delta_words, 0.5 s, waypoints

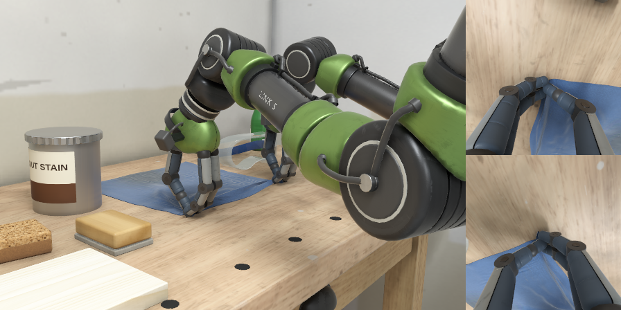R 95 230 969, 0 100 0, 56 0 -83, 0, tips 0 -3 142, 12 1 146, -12 3 146. L -60 231 758, 0 100 0, -85 0 53, 0, tips 0 8 144, 12 -1 145, -12 -2 146. Camera 247, 0 19 98, 100 -2 0

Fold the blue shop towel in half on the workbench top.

R right 10 up 18 near 8 tipaway 0t500524484i500476485m500478487 L right 10 up 19 near 9 tipaway 0t500472482i500521487m500521487
